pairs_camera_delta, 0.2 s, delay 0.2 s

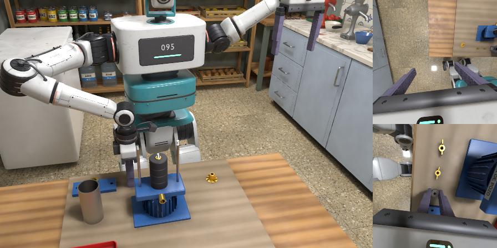R -191 193 1063, -2 87 50, 23 49 -84, 24. L 342 -242 993, -2 86 50, -93 17 -32, 128. Base. Camera 732, 2 -86 -50

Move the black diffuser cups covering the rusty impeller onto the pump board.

R: position x=+1 y=-3 z=-3 rotation rx=-0.1 ry=+0.0 rz=+0.0 grip=+11 | L: position x=+0 y=+0 z=+0
